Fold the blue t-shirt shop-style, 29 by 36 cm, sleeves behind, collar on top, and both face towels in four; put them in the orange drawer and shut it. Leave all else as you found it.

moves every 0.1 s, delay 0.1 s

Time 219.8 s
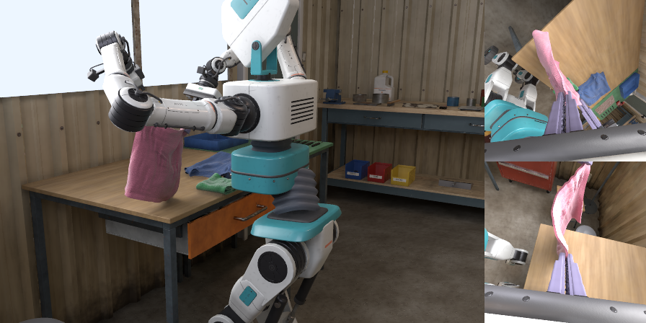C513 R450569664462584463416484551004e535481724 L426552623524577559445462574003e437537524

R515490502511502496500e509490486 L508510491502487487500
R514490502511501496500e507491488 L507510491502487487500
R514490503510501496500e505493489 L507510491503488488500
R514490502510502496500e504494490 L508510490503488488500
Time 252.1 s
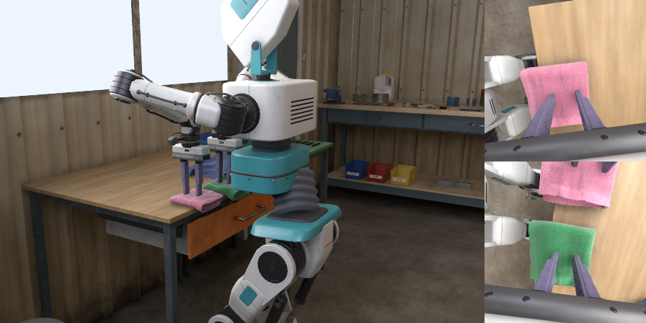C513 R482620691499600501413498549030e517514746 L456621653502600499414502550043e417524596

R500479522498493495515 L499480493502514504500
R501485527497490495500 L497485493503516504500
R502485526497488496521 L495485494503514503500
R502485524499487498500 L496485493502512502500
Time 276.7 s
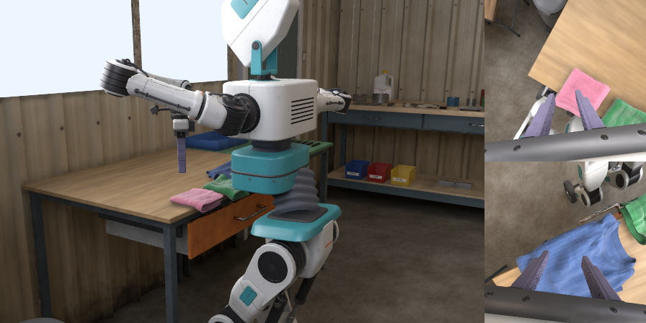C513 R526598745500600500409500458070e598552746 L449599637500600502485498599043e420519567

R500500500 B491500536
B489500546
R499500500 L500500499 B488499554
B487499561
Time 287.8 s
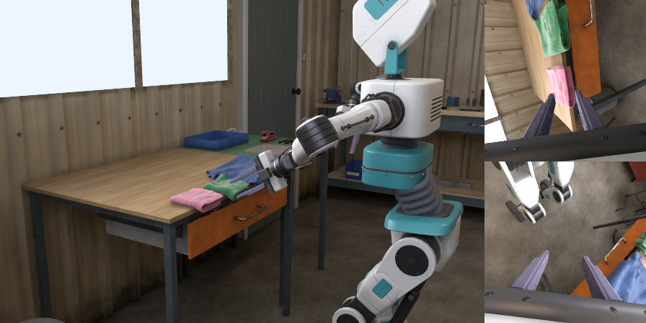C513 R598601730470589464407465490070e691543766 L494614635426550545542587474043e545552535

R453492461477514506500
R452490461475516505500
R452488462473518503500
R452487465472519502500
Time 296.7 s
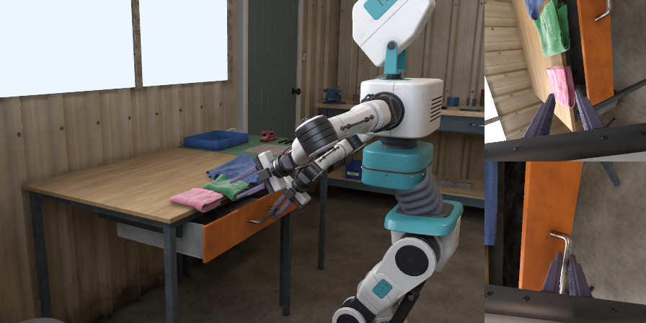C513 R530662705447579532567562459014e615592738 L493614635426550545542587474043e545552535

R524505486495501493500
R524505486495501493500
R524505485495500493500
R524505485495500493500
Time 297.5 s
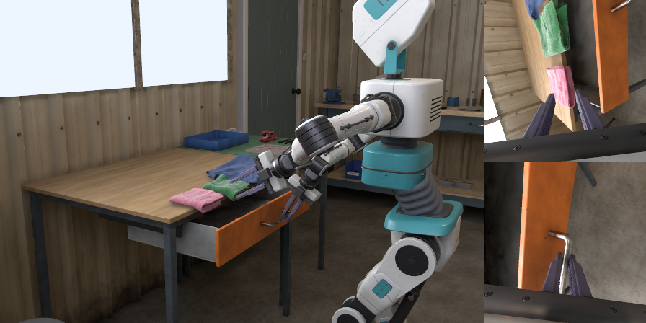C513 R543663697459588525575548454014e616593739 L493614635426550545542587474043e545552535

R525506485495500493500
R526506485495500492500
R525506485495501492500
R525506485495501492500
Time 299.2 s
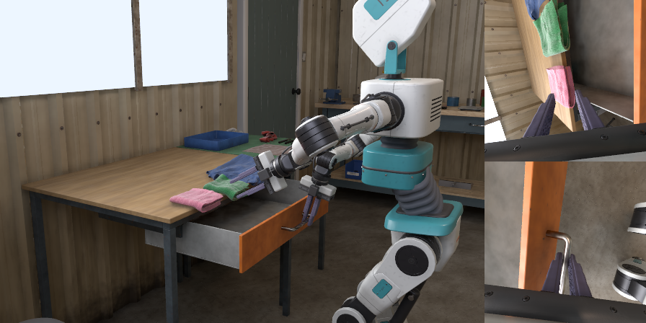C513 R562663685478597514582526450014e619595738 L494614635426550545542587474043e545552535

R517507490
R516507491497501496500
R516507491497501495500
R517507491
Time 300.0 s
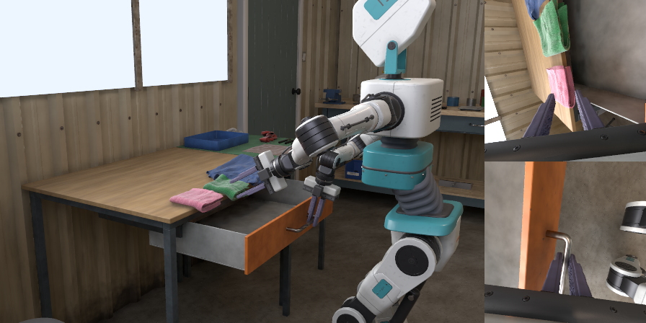C513 R566663683481598511583522449014e620596738 L494614635426550545542587474043e545552535

R516506491497501496500
R517506490497501496500
R517507491497501495500
R516506491
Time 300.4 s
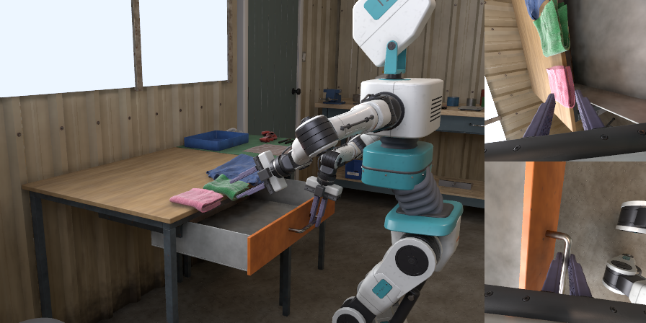C513 R569663681483598511583520449014e620597737 L494614635426550545542587474043e545552535

R516506491497501496500
R517506491496501496500
R517506490
R516506491497501496500
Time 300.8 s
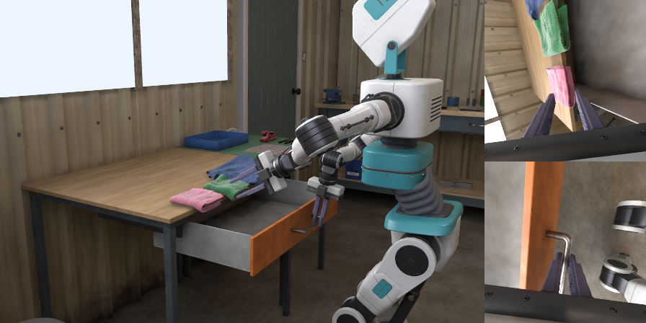C513 R571663680484598509584518449014e621598737 L494614635426550545542587474043e545552535

R516506491497501495500
R517506491
R517506491497500496500
R516506491497500496500
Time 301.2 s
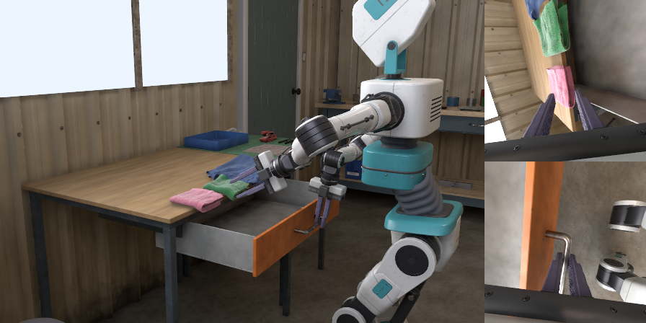C513 R573663678486599509584517448014e621598737 L493614635426550545542587474043e545552535

R516506491
R516506491497500496500
R516506491497500495500
R516506491497500495500
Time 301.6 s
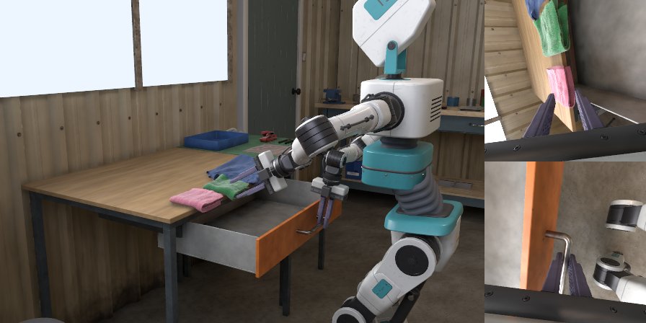C513 R575663677487599507584515448014e622599737 L494614635426550545542587474043e545552535

R517506491497500495500
R517506490497500495500
R517505490497500495500
R517505490496500495500
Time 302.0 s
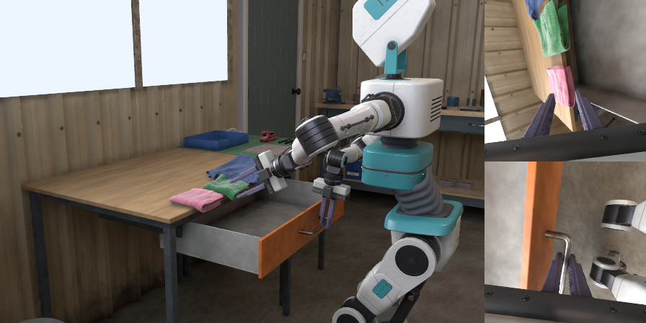C513 R578663676489599506585512448014e622599736 L494614635426550545542587474043e545552535

R516505491497500495500
R516505491497501495500
R516505491
R516505491
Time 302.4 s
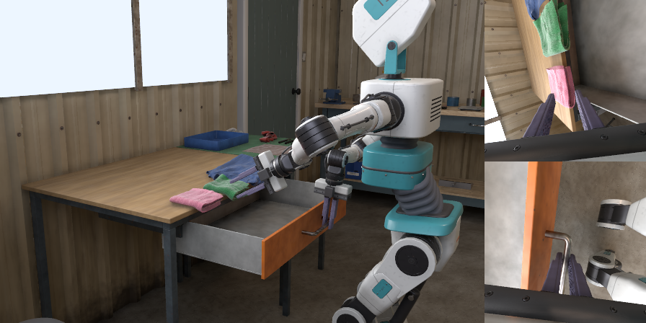C513 R580663674492600505585510448014e623600736 L493614635426550545542587474043e545552535

R516505491497500496500
R516505491497500495500
R516504491497500495500
R517504490
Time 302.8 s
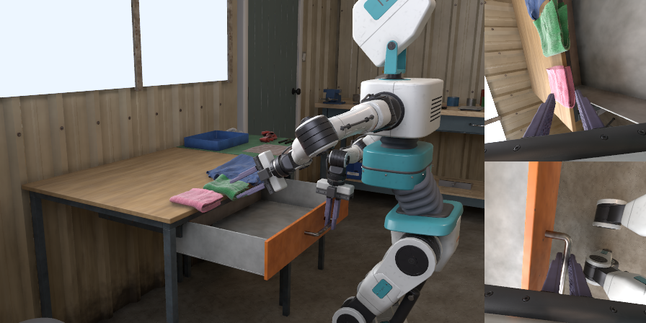C513 R582663673493600504585508448014e623600736 L493614635426550545542587474043e545552535

R517504490497500496500
R516504491497500495500
R516504491
R516504491
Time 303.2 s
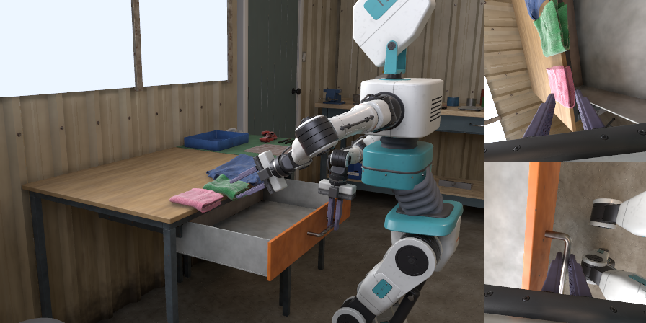C513 R584663671495600503585506448014e624601735 L493614635426550545542587474043e545552535

R516504491497500496500
R516504491
R516504491497500496500
R516504491
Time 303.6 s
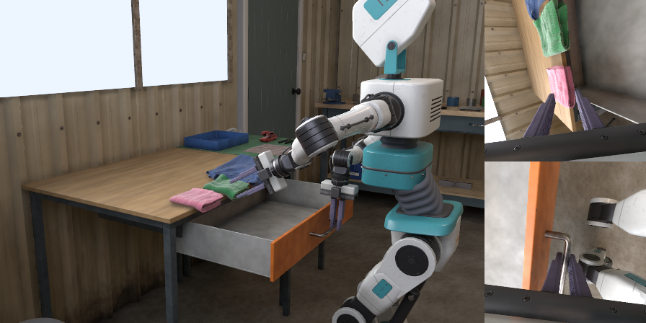C513 R587663670496600501585504448014e625602735 L493614635426550545542587474043e545552535

R516504491498500496500
R516504491498500495500
R516504491
R516503491497500496500
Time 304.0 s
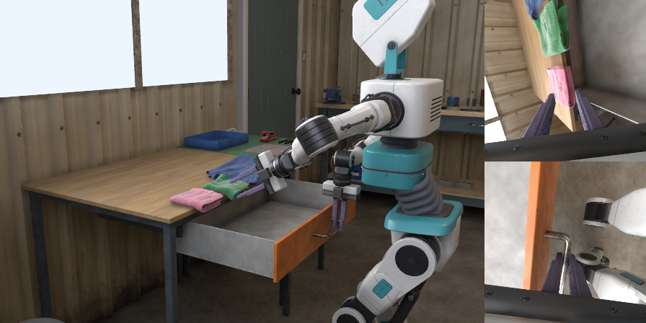C513 R589663669498600501585503448014e625602734 L493614635426550545542587474043e545552535

R516503491
R516503491497500496500
R516503491
R516503491497500496500
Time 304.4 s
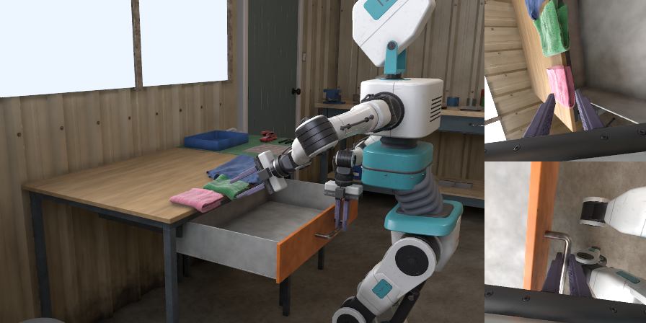C513 R591663667499600500585501448014e626603734 L493614635426550545542587474043e545552535

R516503491
R514503492498500496500
hold
hold
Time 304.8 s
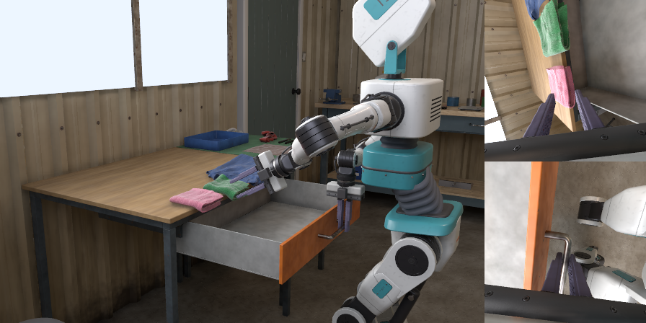C513 R593663666500600499585500448014e626604734 L493614635426550545542587474043e545552535

R510503495498500497507 L499501500501500501505
R510503495498500497510 L498503501502500502508
R509503495498500497509 L498504501502500502500
R504502498499500498509 L497504501502500502504
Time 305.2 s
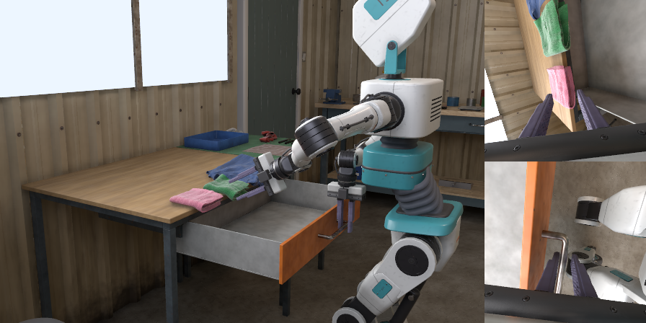C513 R594663666501600498585498448025e626604734 L493615636425547546541588476051e545553536

L496504501501500502500
R503499498 L496503501501500503505
R503485499 L495505500502500504500
R499468501e485488504 L494509500503500505505
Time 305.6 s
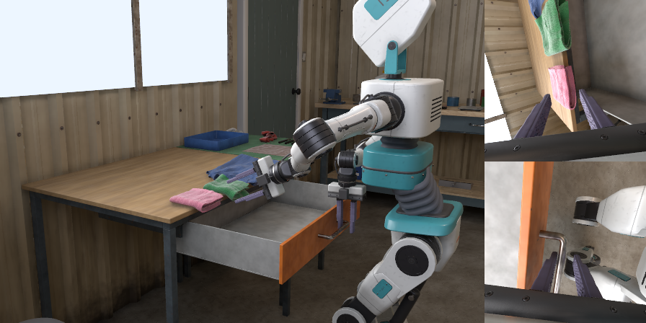C513 R595660665503600498586497448034e626603734 L491617636423543547537590478060e544555537

R498461500e475478508 L494510500504500505500
R499460500e471471509 L494510500503500505505
R499461501e471467509 L494509500503500505500
R498464504500500500504e474464510 L494509501503500505500
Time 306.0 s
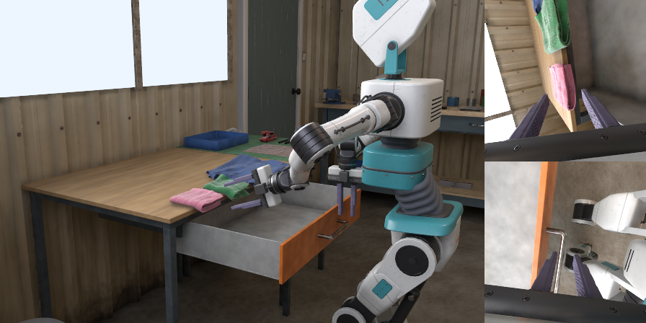C513 R595643665502600498586497448034e614591737 L488621636420534549529594483070e542558539

R493476518502500503500e485461520 L495507501502500504500
R488489534504500506508e502467528 L496505502502500503500
R486495541505500507500 L496504502502500503500
R485495542505500507505 L495503501502500503500
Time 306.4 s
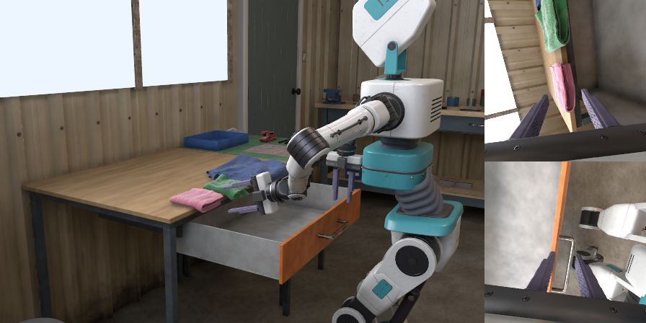C513 R590636678494600503585506448042e613578748 L486624637418528550524596486070e541562542

R484495542505500507500 L495503501501500502500
R484495542505500508504 L495504502501500502500
R485495541505500508500 L495504502502500503500e495503507
R486495541505500507504 L495504501502500503500
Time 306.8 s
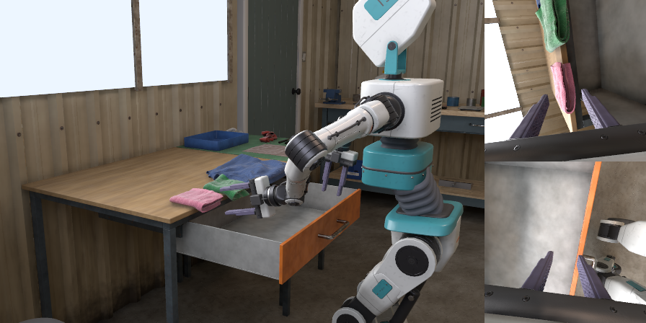C513 R583633696483598510584520449051e624571759 L484626637417523551520597488070e539563544

R485495542505500507500 L495503502502500503500
R485495541506500508504 L496504502501500502500
R488495539507501511500 L496502501
R491495536508500513503 L497500500
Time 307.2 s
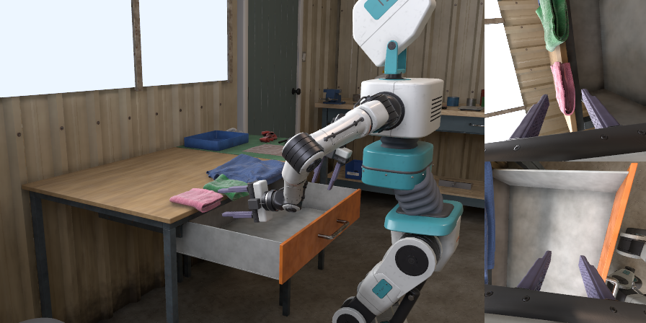C513 R577631714470594518580535451059e636567766 L482627638417520552517598490070e538565546

R492494535508500514500 L498500501501500501500
R491494535509500514504 L498500501
R491495535509500513500 L498501501
R492495534508500513503 L498501501
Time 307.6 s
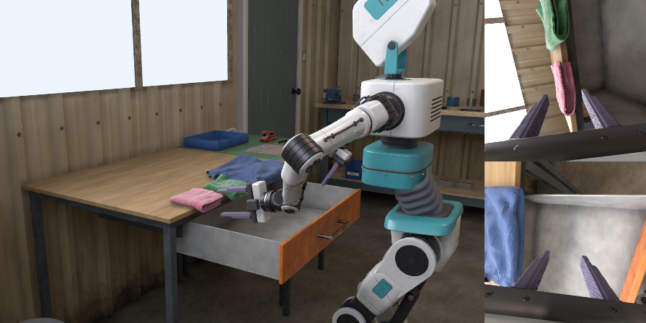C513 R573628730452583529571556457066e650565770 L481627638416518552516598491070e538566547

R492494534508500514500 L498500502
R492494535509500514504 L498500501
R492495535509500514500 L498501501
R491495535508500514503 L498501501
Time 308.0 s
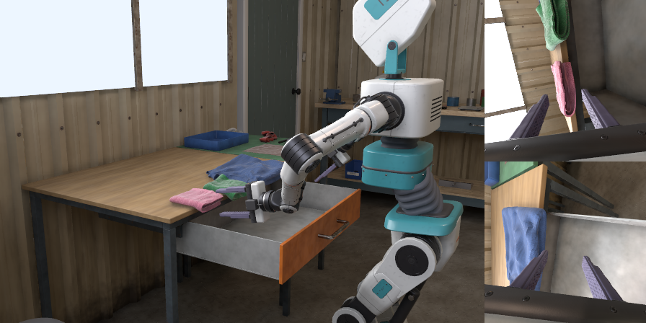C513 R570626745436566539557575466073e664564771 L480627639416518552516598491070e538566547

R491494535508501514500 L498500501
R492494532508500513500 L498500501500499501500
R496496520505500508500
R499499507 L500501500500500500500
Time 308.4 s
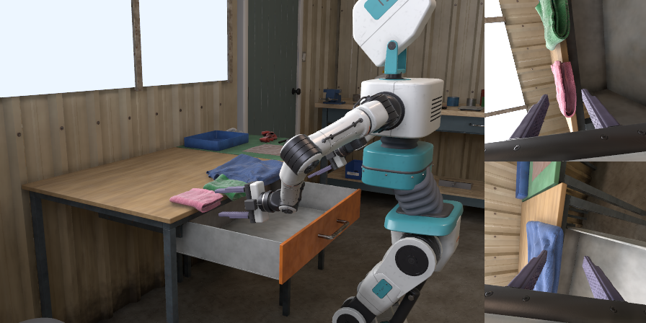C513 R567624758426550545543587474076e673564770 L479627640416518551515598491070e537567548

hold
hold
L489502506
L479504512500500501497
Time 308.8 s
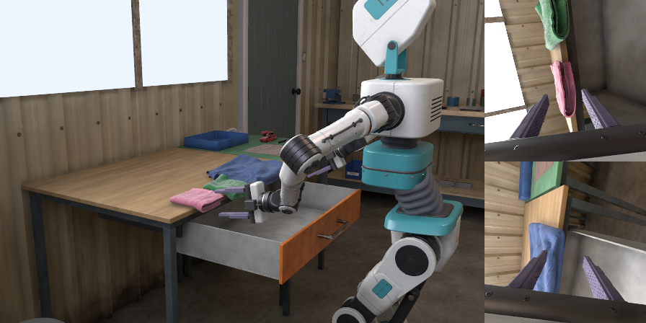C513 R567624758426550545543587474076e673564770 L477628640416518551515598491070e537567549

L479504513
L484502510
L486501508
L488501508500501499497
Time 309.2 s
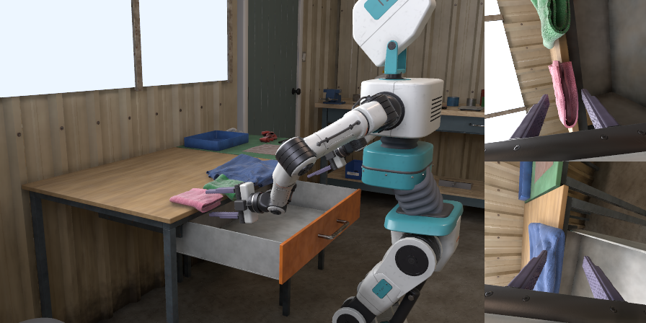C513 R567624758426550545543587474076e673564770 L469629645416517551514599491067e534569554

L493501504
L498501501500500500500
hold
L500500500500500500488
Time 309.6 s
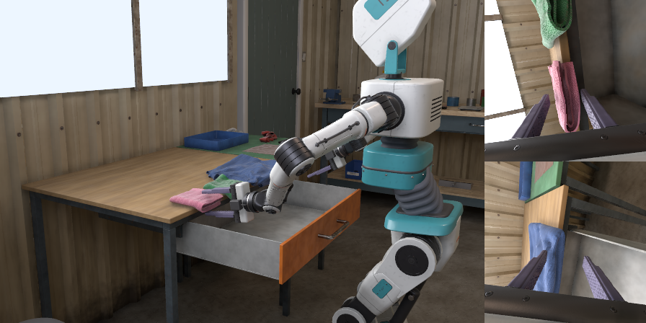C513 R567624758426550545543587474076e673564770 L467629646416517552515599491066e534569555

hold
hold
L500500500500500500489
hold
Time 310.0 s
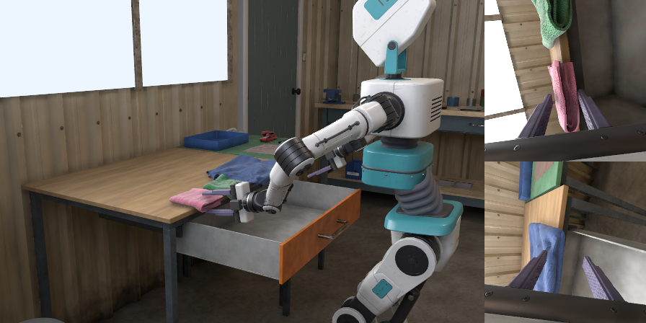C513 R567624758426550545543587474076e673564770 L467629646416517552515598491043e534569555

L500500500500500500488
hold
L500500500500500500490
hold
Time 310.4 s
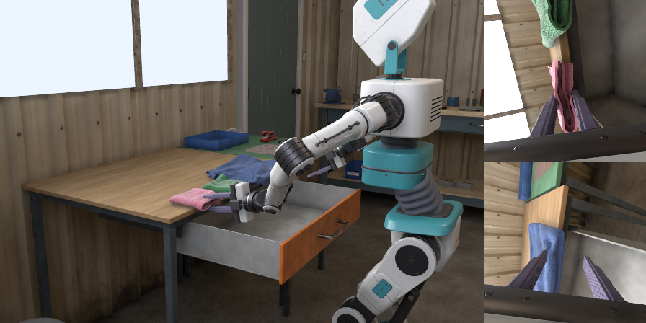C513 R567624758426550545543587474076e673564770 L467629646416517552515599491022e534569555

L501500500500500500497
hold
L500501500500500500490
L500501500500500500490
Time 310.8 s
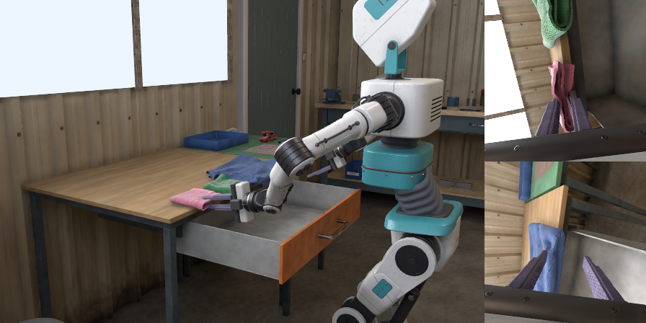C513 R567624758426550545543587474076e673564770 L467629646416517552514599491015e534569555

L500501500500500499493
L500501500500500499493
L500501500500500500493
L500501500500500500493
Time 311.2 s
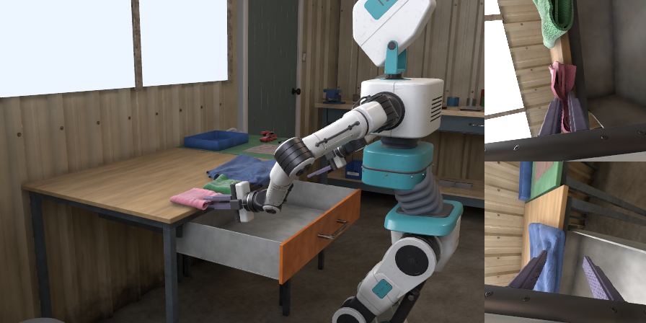C513 R567624758426550545543587474076e673564770 L467629647416516552514599492011e534569555

L500501500499500499495
L501501500499500499495
L501502500500500499495
hold
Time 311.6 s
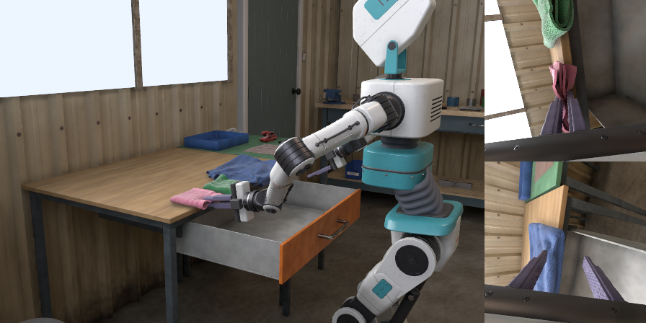C513 R567624758426550545543587474076e673564770 L467629647416517552514599491011e534569555

hold
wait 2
L506498497498500497500
L513495494496500494500
L515493493495500492500e502482487
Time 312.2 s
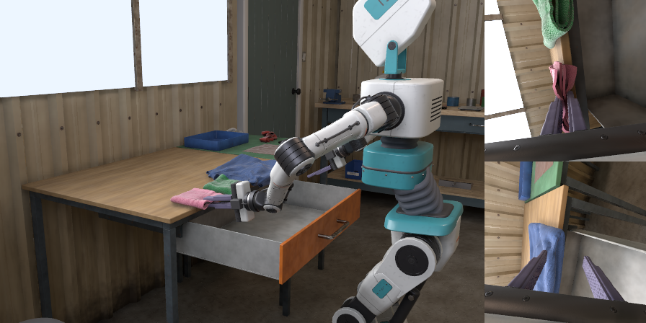C513 R567624758426550545543587474076e673564770 L469628646417520551517598490011e535567552

Re498496502 L514493494495500492500
L515495495496500493500
L515498495496500494500
L515499495496500494500
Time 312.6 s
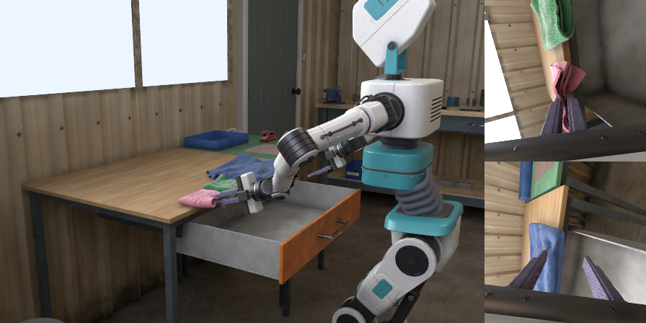C513 R567624758426550545542587474076e672563770 L476626643419533549528594483010e536561547

R500500500 L515499496497500494500
L515499495497500494500
L515500495496500494500
L515499495496500494500
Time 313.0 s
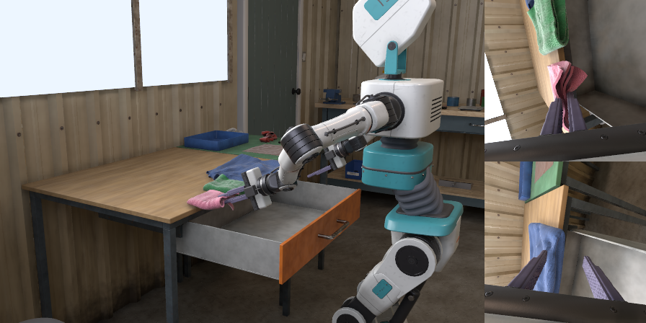C513 R567624758426550545543587474076e672563770 L483625641423542547536591478010e538558544

L515499496496500494500
L515500496496500494500
L515500496497500494500
L515499495497500494500
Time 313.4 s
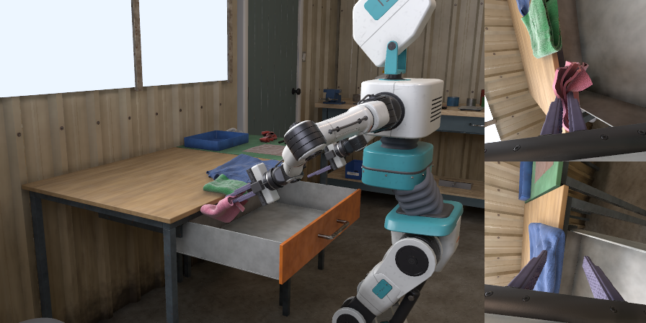C513 R567624758426550545543587474076e672563770 L490625639427551545544586473010e539556542

L514500495496500493500
L512507495495500492500
L510515495495500492500
L510518495495500492500
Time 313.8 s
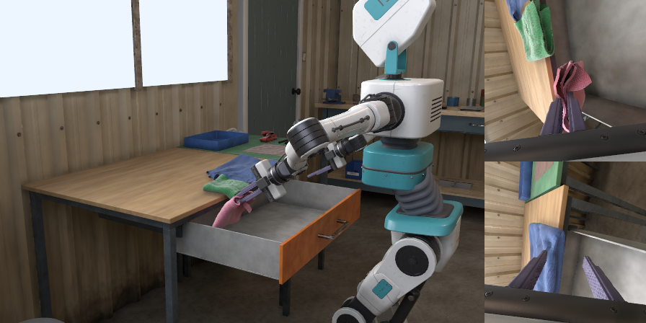C513 R567624758426550545543587474076e672563770 L495627637433561541552579468010e540554540

L510518495494500491500
L509517495494500491500
L509517495495500491500
L510518495495500491500
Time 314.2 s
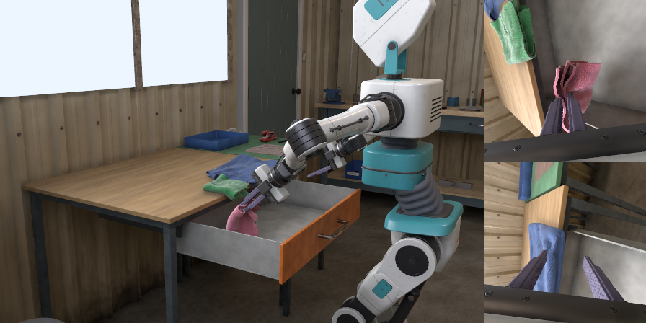C513 R567624758426550545543587474076e672563770 L500635634441572536562569462010e539555542

L509517495495500492500
L505510497497500495500
L502503499
hold
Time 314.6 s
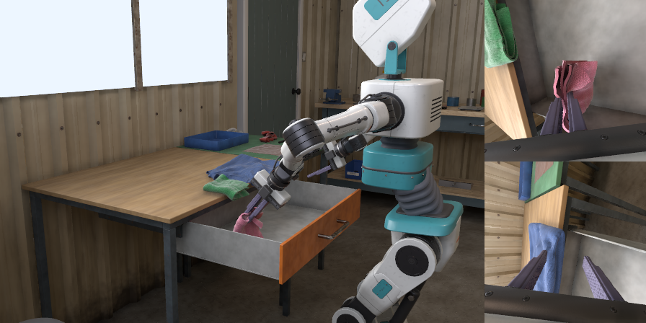C513 R567624758426550545543587474076e672563770 L503640633448579532568561459010e538555543

hold
hold
hold
hold
